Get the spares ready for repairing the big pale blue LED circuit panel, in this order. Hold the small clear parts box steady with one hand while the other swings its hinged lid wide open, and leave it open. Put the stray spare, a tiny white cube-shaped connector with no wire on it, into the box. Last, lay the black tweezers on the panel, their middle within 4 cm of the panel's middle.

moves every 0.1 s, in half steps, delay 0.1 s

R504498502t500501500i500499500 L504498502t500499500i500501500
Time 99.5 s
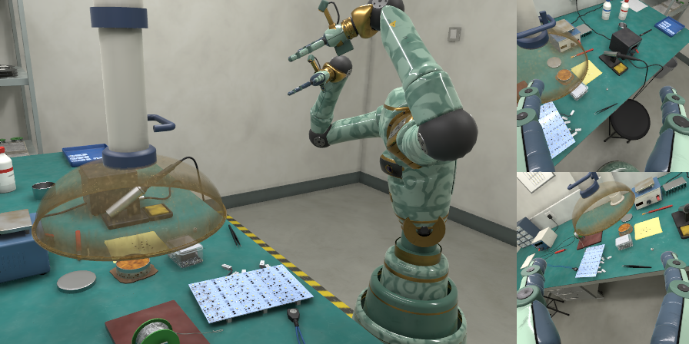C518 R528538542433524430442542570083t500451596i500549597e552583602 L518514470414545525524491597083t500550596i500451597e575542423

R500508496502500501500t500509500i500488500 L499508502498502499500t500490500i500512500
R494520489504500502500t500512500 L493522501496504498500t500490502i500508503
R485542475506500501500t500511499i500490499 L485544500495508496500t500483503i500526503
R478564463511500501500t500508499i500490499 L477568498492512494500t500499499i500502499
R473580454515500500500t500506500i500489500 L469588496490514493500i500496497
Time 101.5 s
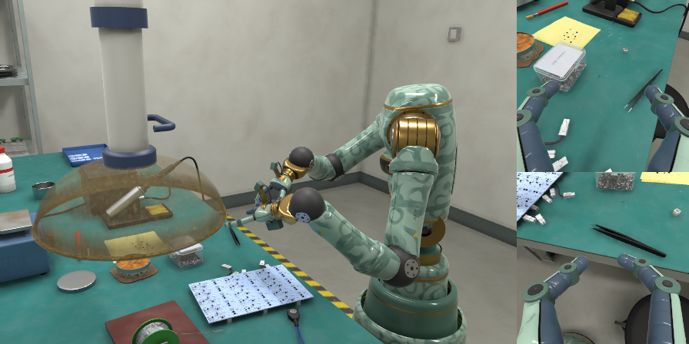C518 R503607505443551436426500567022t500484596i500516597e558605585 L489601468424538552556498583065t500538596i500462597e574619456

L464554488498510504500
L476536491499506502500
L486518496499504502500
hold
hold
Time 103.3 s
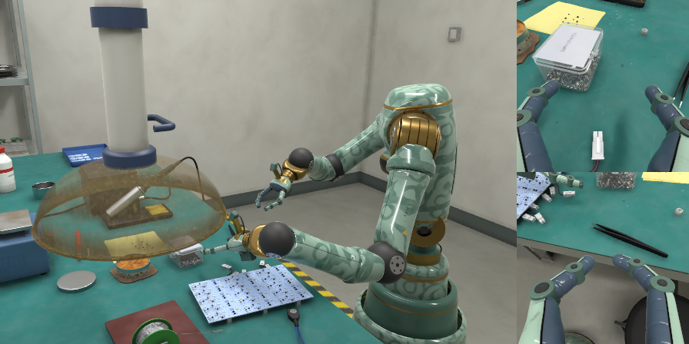C518 R504607505443551436426500567012t500489596i500512597e558605584 L478614464432539562567500574065t500538596i500462597e567617455

Rt500504499i500493498 L458516476494526495500
Rt500513493i500480489 L464514483494522495500
Rt500505498i500492497 L471512495495514496500
Rt500510495i500486492 L479510508497508496500
Rt500499501i500501501 L482506516
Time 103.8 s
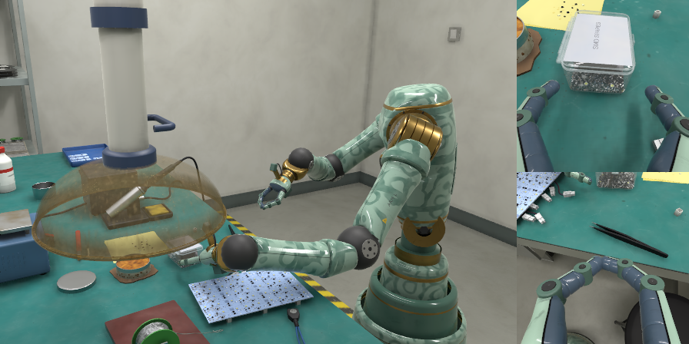C518 R503607505443551436426500567000t500495595i500503594e558605584 L468618460446545571580500561065t500538596i500462597e551606451

Rt500497502i500504503 L486506520
Ri500505502 L488504521
Ri500503501 L492502516
L495502511
hold
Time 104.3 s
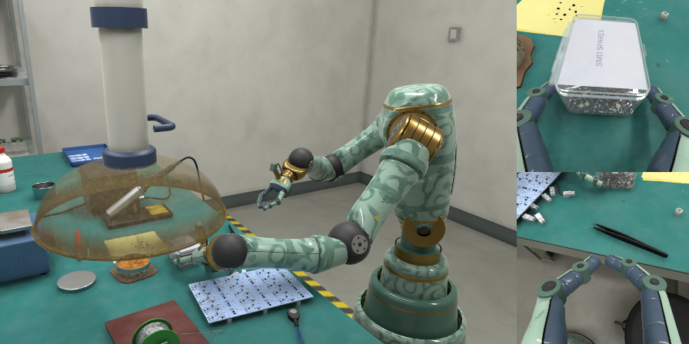C518 R503607505443551436426500567003t500493596i500507597e558605584 L464620464447545572580500560065t500538596i500462597e547605454

hold
hold
Lt500494500i500505500
hold
Li500505500
Li500505500
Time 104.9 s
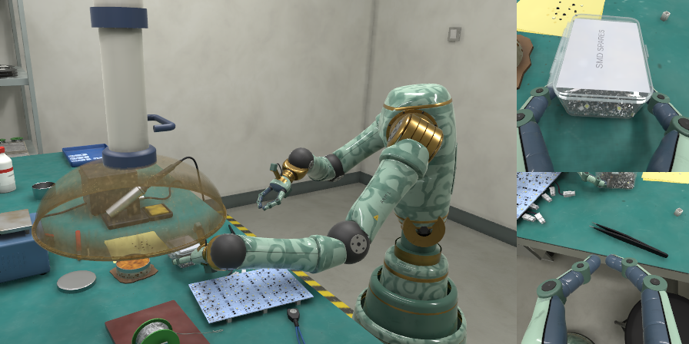C518 R503607505443551436426500567003t500493597i500507597e558605584 L464620464447545571580500560055t500533596i500467597e547605454

Li500505500
Lt500499500i500501500
Lt500501500i500502500
Lt500488499i500521497
Lt500474495i500538487
Lt500465488i500546476
L504494502
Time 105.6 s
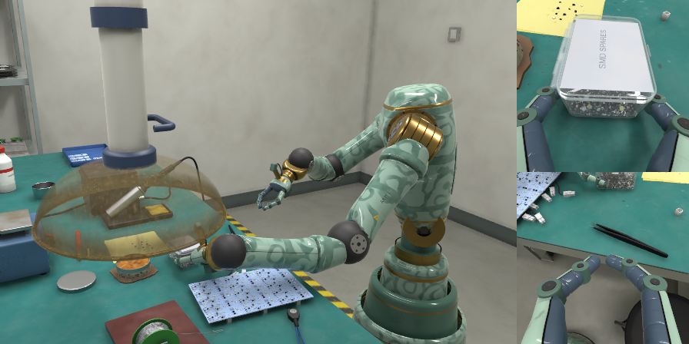C518 R503607505443551436426500567003t500493597i500507597e558605584 L464620464447545571580500560050t500532596i500471597e547605454

L505490503t500464486i500546474
L508486506t500465487
L517480510
L531478519500496500500
L546478528500492500500
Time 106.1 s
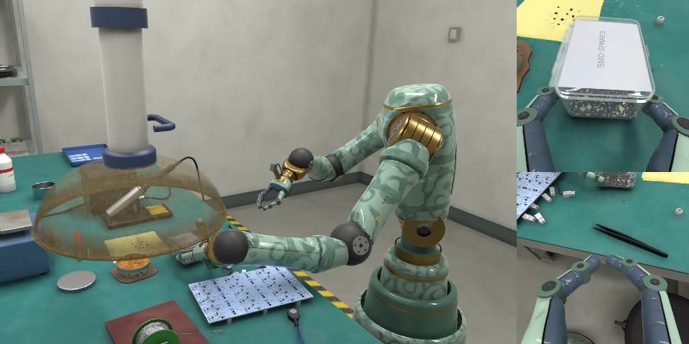C518 R503607505443551436426500567003t500493597i500507597e558605584 L466618465447545571580500560048t500530596i500471596e549606454

L558482536502490501500
L566486542502488501500
L572488545499488502500
L573486547499488502500
L569486546500488500500
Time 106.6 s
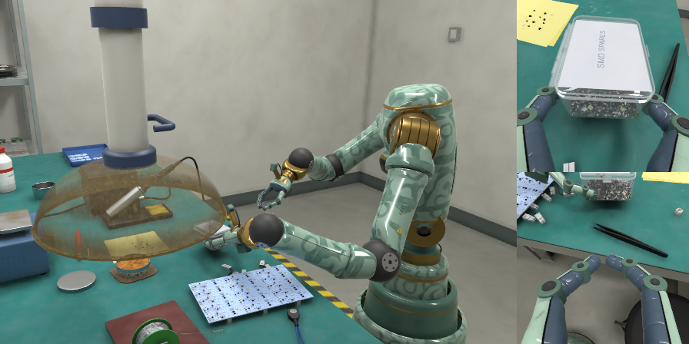C518 R504607505443551436426500567003t500493597i500507597e558605584 L481614474440545566574500567048t500530596i500471596e566616455

L564488543500490500500
L552490535500492500500
L536494526500494500500
L521496516500496500500
L510496507
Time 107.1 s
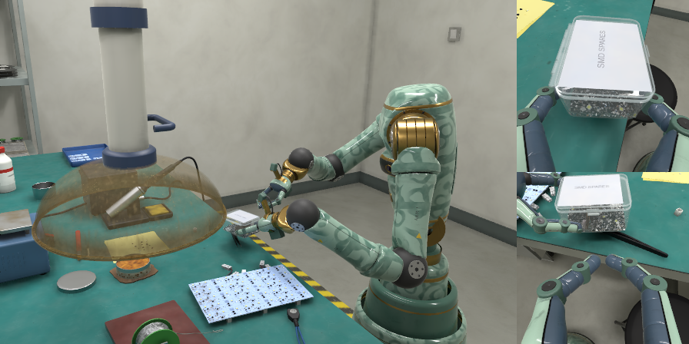C518 R504607505443551436426500567003t500493597i500507597e558605584 L495612484434545560567500574048t500530596i500471596e580622459

hold
hold
hold
hold
hold
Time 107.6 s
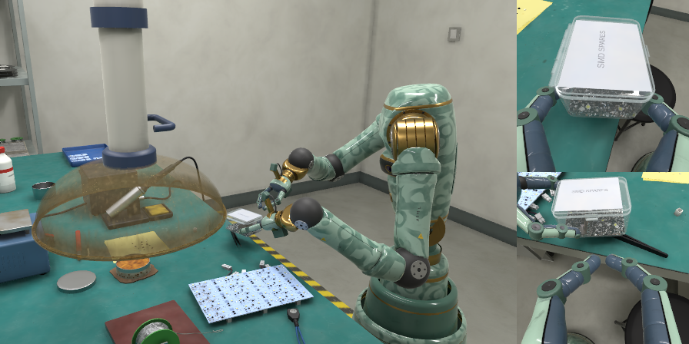C518 R504607505443551436426500567003t500493597i500507597e558605584 L496612485434545560567500574048t500530596i500471596e581622459

L501500503
hold
hold
hold
R497500496
R492504489
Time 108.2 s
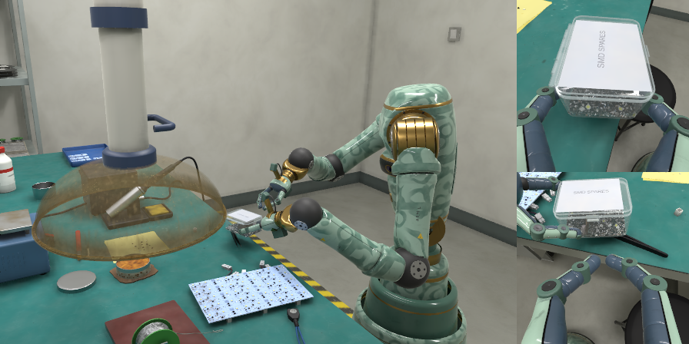C518 R504607505443551436426500567003t500493597i500507597e558605584 L496612485434545560567500574048t500530596i500471596e581622459

R485506484
R482506478
R480506477502500501500
R481504480
R485502484
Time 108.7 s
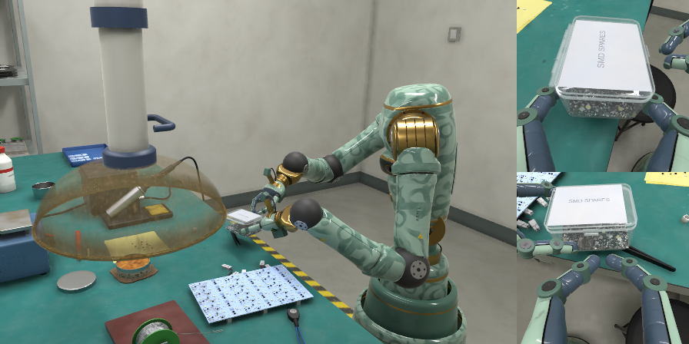C518 R499609500443551436426500567003t500493597i500507597e556604579 L496612485434545560567500574048t500530596i500471596e581622459

R492500489
R495496491
R496492494
R497490496 L504498502
R500486500
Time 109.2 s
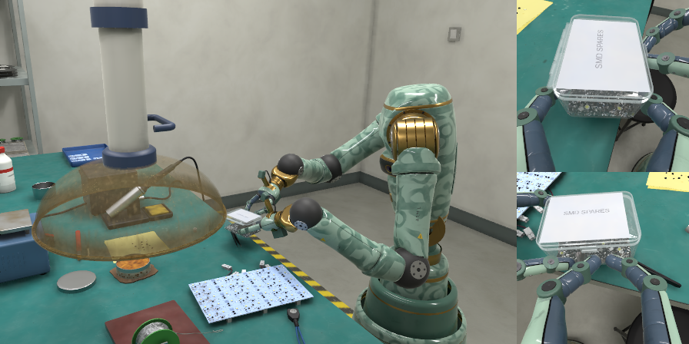C518 R496609497443552436425500567003t500493596i500507597e554603575 L496612485434545559567500575048t500529596i500470597e581622459

R500486500 Lt500468488
R500486500
R501484498
R499484497
R496482494
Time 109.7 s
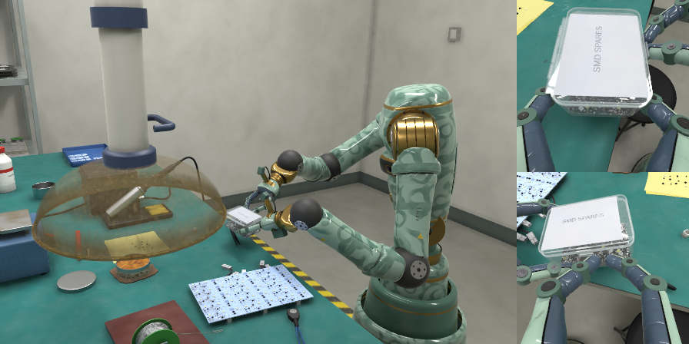C518 R496606497443552436426500567004t500493597i500507597e554602575 L496612485433545559566500575048t500529596i500470597e581622459

R494482493
R492480489e485482491
R490480489
R489478486
R487476485
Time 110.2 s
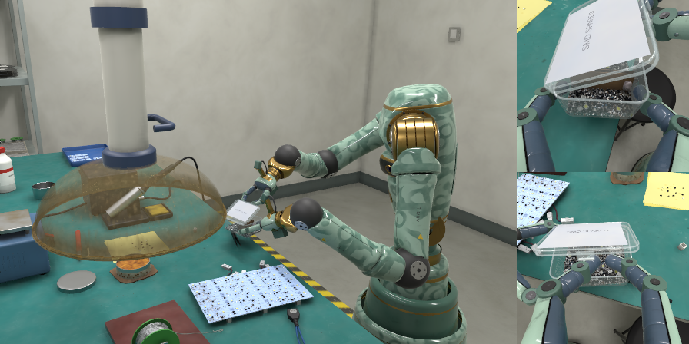C518 R493602494443551436426500567003t500493597i500507596e551599573 L496612485434545560567500574048t500528596i500469597e581622459

R485476480
R482478478
R480480477
R479484475
R478490472
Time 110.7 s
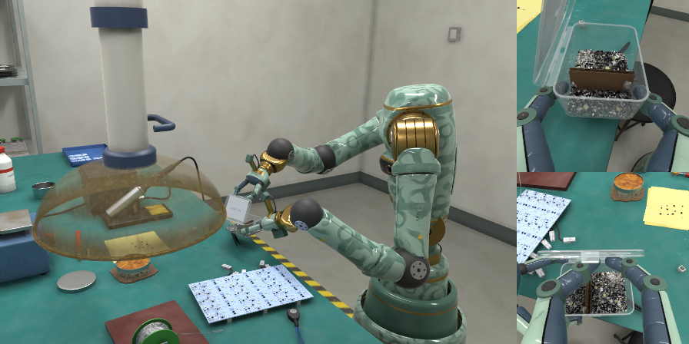C518 R488597489443552436426500567003t500493597i500507596e547593566 L496612485434545560567500574048t500528596i500469597e581622459

R477496474
R477502474
R479508475
R482516476
R483520479
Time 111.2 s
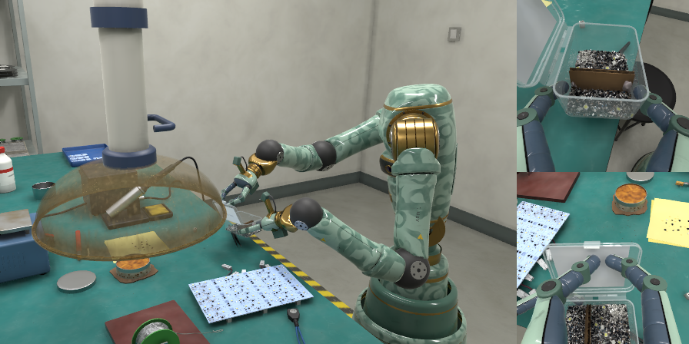C518 R482597481443552436426500567003t500493597i500507596e546588556 L496612485434545560567500574048t500528596i500469597e581622459

R489520486
R493514492
R499506497
R502500501
hold
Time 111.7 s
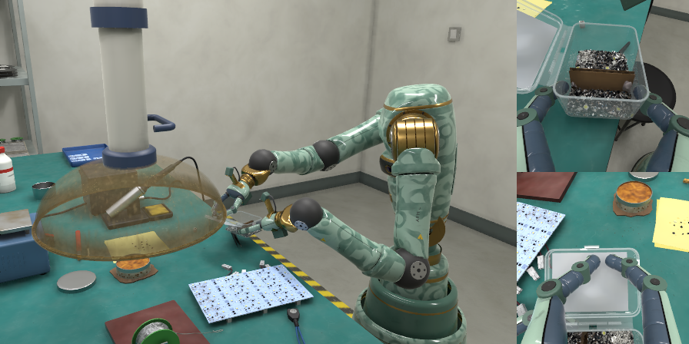C518 R478601477443551436426500567003t500493597i500507596e546586551 L496612485434545560567500574048t500528596i500469597e581622459

hold
R506490505t500494500i500506500
R510480511t500492500i500508500
R510474520500504500500
R508472530501508498500e493498530
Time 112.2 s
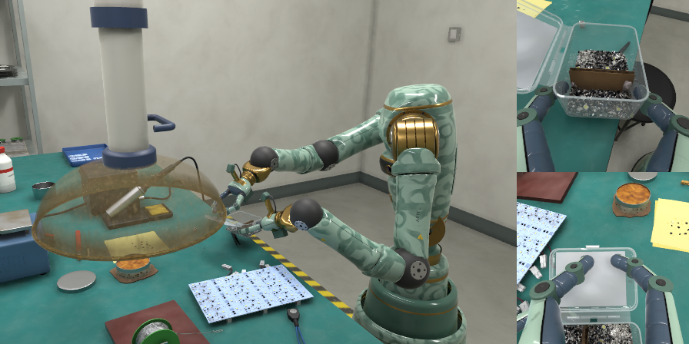C518 R479599479442551436426500567014t500487597i500512596e546587552 L496612485434545560567500574048t500528596i500469597e581622459

R495486544502516496500 L504498502500496500500
R480504552504524497500 L503498504500492500500
R472520555504528495500 L502498505500486500500
R468532558503532495500 L504496506499478502500
R471542553502534496500 L503498508499474502500
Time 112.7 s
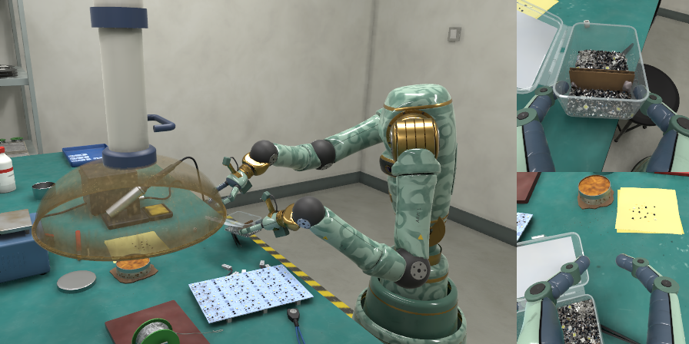C518 R474600491433555450440500580019t500485597i500515596e545588558 L496612485429545554561500579048t500528596i500469597e582623461

R474550547503534499500 L505498509500472500500
R476554542503534499500 L504498506500478500500
R480552537500532500500 L503496504500486500500t500468489i500547473
R486542529500524500500
R491528520500516500500 L504498502500498500500
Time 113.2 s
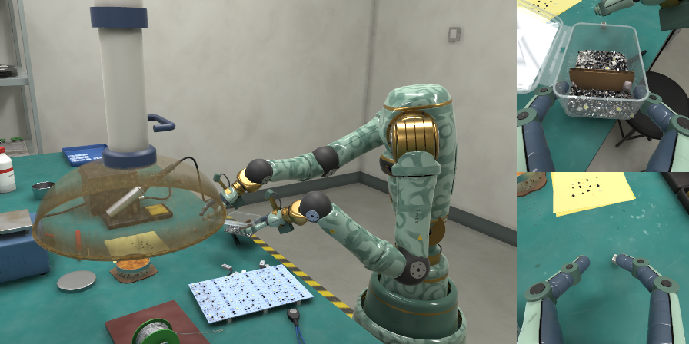C518 R467614503422557473467500594019t500485597i500515596e548592557 L496612486420545540545500590048t500529596i500469597e584626468

R497512512
hold
L501498503
R502498501
hold
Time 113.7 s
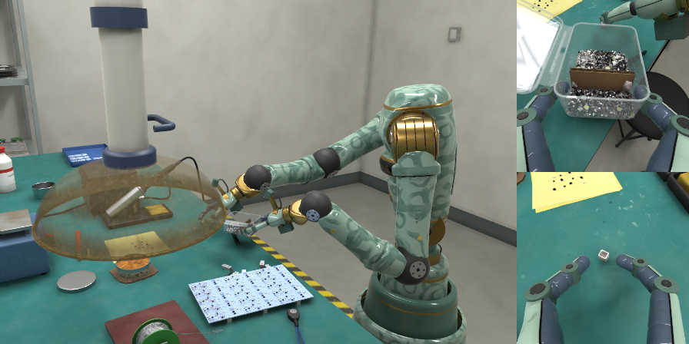C518 R466617505421557476471500596019t500485597i500515596e548593556 L496612487420545540544500590048t500529596i500470597e585626469

hold
R498504499
R495514497
R490520498
R487520499
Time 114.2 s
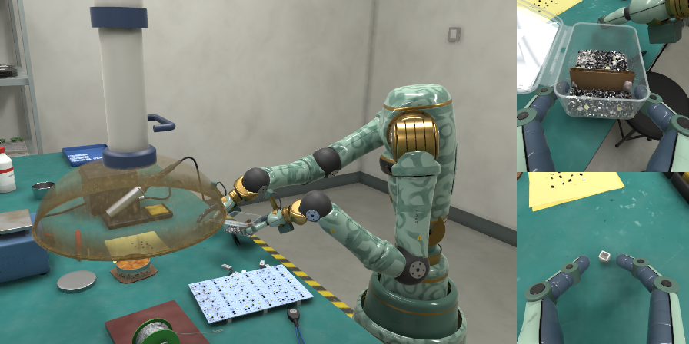C518 R464619505421557476471500596019t500485597i500515596e548593554 L496612487420545540544500590048t500529596i500470597e584626469

R490514498e495476478
R496508498e493478486
R499502502
hold
hold
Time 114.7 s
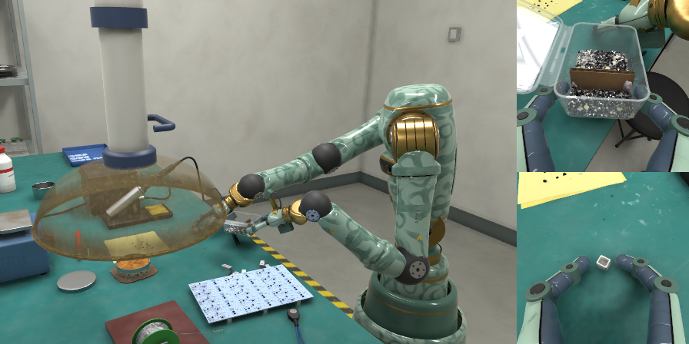C518 R462622504421557476471500596019t500485597i500515596e547588550 L496612487420545540544500590048t500529596i500470597e584626469

hold
hold
R505496503
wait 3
Rt500506500i500496500
hold
Rt500506500i500496500
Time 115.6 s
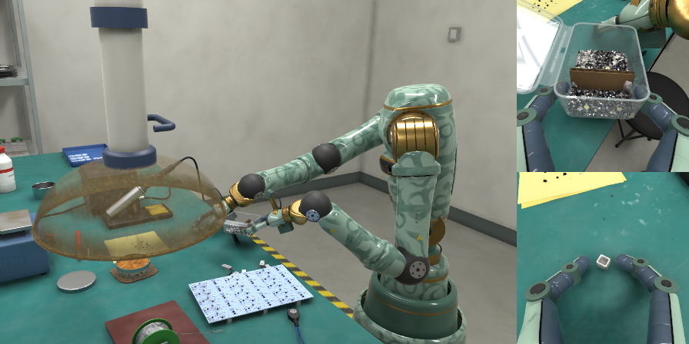C518 R462622504421557476471500596017t500486597i500514596e547589550 L496612487420545540544500590048t500529596i500470597e584626469

Rt500506500i500496500
Rt500505500i500496500
Rt500506500i500495500
Rt500503498i500495498
Rt500507495i500488494
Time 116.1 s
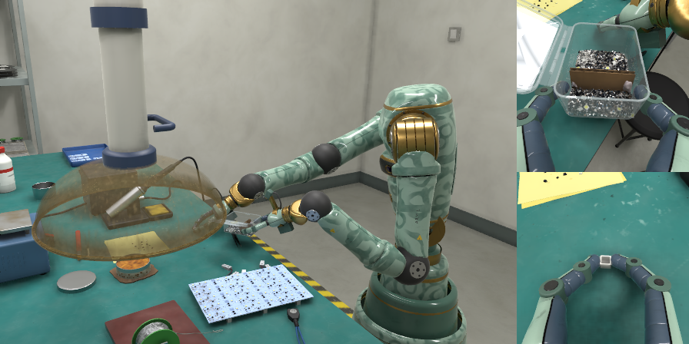C518 R462622504421557476471500596006t500494597i500510597e547589550 L496612487420545540544500590048t500529596i500470597e584626469

Rt500511493i500482490
Ri500484492
R505492503
R505484503
R510472502
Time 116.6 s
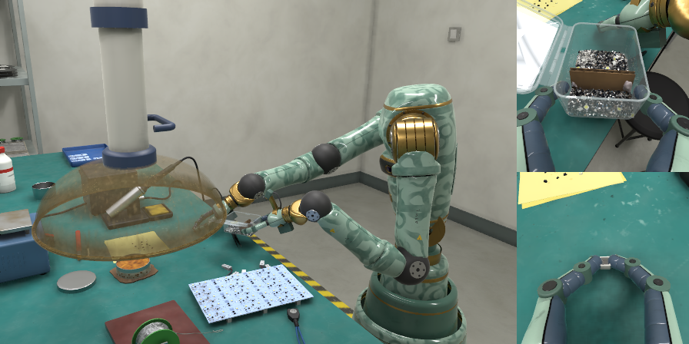C518 R462622504421557476471500596004t500494596i500509596e547589551 L496612487420545540544500590048t500529596i500470597e584626469

R518458500501498498500
R531448495502496496500
R548442487502494492500
R559440483503494488500
R562440480505494489500e493490514
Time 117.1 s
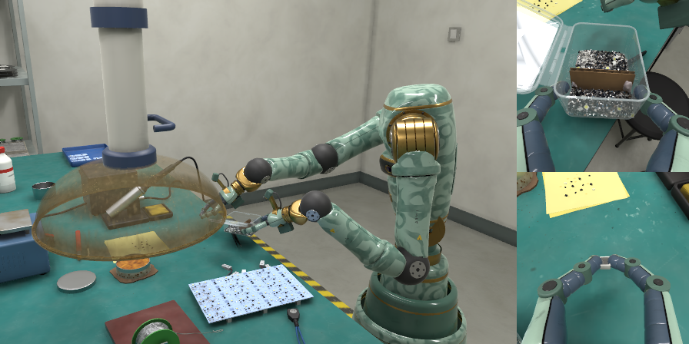C518 R468611502424559475469500595004t500494596i500509596e547590557 L496612487420545540544500590048t500529596i500470597e584626469

R565448479505492489500
R568466481507490486500
R573486481506490483500
R577504481507488481500
R559512481508490484500
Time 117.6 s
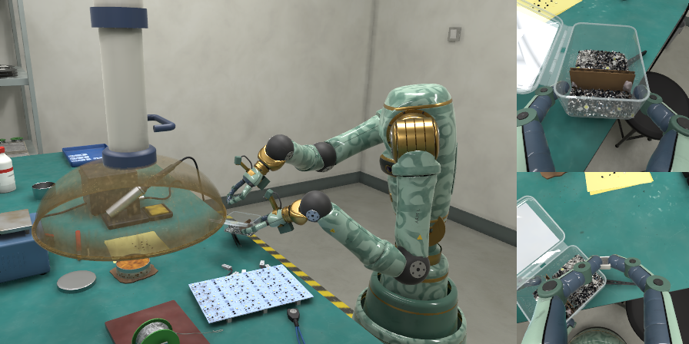C518 R486601497434570473461500592004t500494596i500509596e546590559 L496612487420545540544500590048t500529596i500470597e585626469

R525512481505492489500
R495510482
R483510485
R483512490500500500500
R487516494
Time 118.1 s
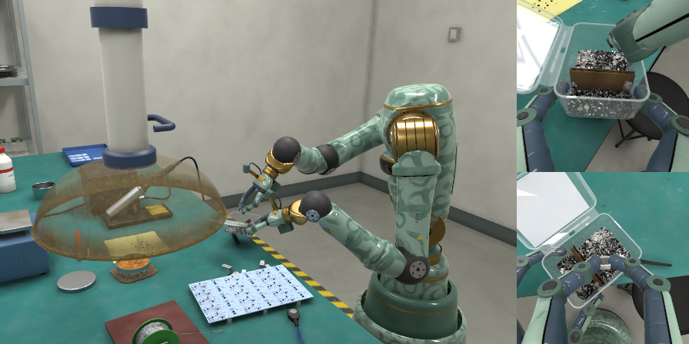C518 R491604492442576472456500590004t500494596i500509596e547591556 L496612487420545540544500590048t500529596i500470597e585626469

R490518498e498496495
R493518497
R495514497
R496510498
R498506499
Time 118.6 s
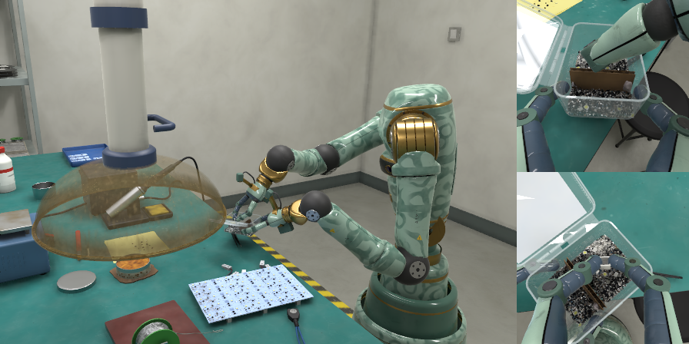C518 R488609490442576472456500590004t500494596i500509596e547590554 L496612487420545540544500590048t500529596i500470597e584626469

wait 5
R501498503
hold
hold
R502498501
hold
Rt500508497i500488495
Rt500503499i500496499 L502498501501500503500
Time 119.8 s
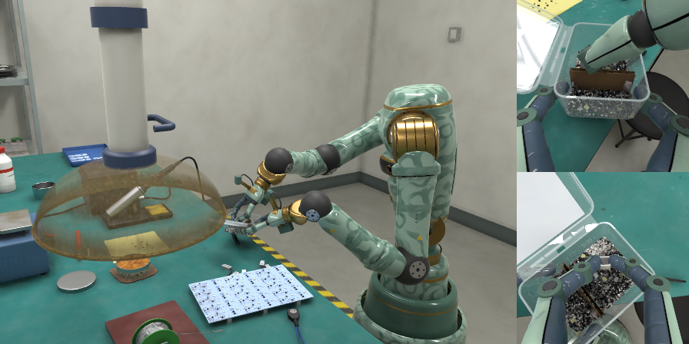C518 R487610490442576472456500590004t500494596i500509596e547590553 L496612487420545540544500590048t500529596i500470597e584626469

R504498502501500498500t500499500i500501500
Rt500497500i500503500
hold
R504492502
R507486503
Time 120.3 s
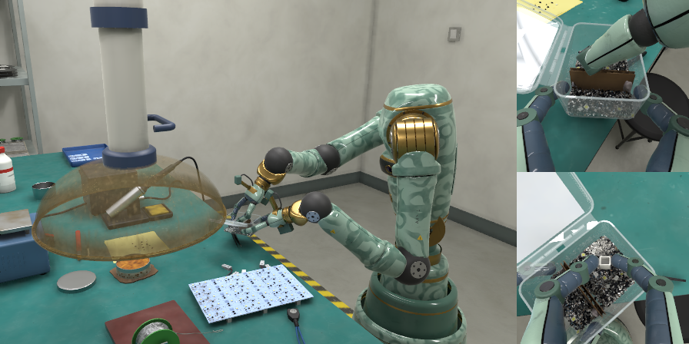C518 R487610490443577472456500590009t500491596i500511596e547590553 L496612486420544540544500590048t500529596i500470597e585626469

R513480506t500498500i500499500
R518474508497500501500t500497500i500499500
R525472512
R534474518 L503498499
R542472528500496500500i500501500 L498500490500504500500
